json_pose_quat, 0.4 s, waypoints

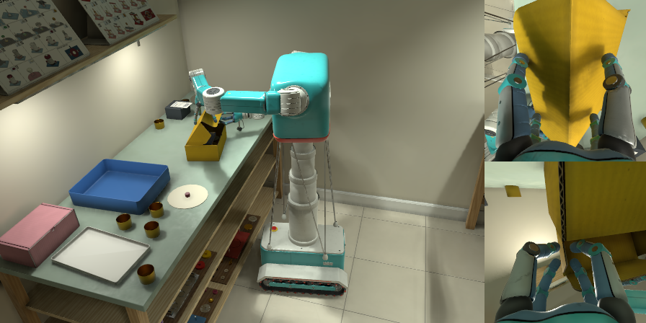R 451 -134 133, 96 29 1, -21 66 73, 26, tips 0 -20 123, 19 0 123, 0 19 123, -20 0 123. L 476 -10 190, -10 -1 -99, 68 73 -8, 126, tips 0 73 124, 73 0 123, 0 -72 124, -73 0 123. Base. Camera -87 1840 1084, 18 -83 -52, -98 -17 -8
{"right": {"position": [0.451, -0.134, 0.133], "rotation": [0.604, 0.181, 0.680, 0.373], "gripper": 0.026, "thumb": [0.000, -0.020, 0.123], "index": [0.019, 0.000, 0.123], "middle": [0.000, 0.019, 0.123], "ring": [-0.020, 0.000, 0.123]}, "left": {"position": [0.476, -0.010, 0.190], "rotation": [0.047, -0.365, -0.930, 0.023], "gripper": 0.126, "thumb": [0.000, 0.073, 0.124], "index": [0.073, 0.000, 0.123], "middle": [0.000, -0.072, 0.124], "ring": [-0.073, 0.000, 0.123]}, "base": [0.000, 0.000, 0.000]}

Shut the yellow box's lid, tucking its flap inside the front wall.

{"right": {"position": [0.406, -0.137, 0.135], "index": [0.020, 0.000, 0.123], "middle": [0.000, 0.020, 0.123], "ring": [-0.021, 0.000, 0.123]}, "left": {"position": [0.478, -0.010, 0.189], "rotation": [0.043, -0.365, -0.930, 0.022], "index": [0.068, 0.000, 0.125], "middle": [0.000, -0.070, 0.125], "ring": [-0.072, 0.000, 0.123]}}
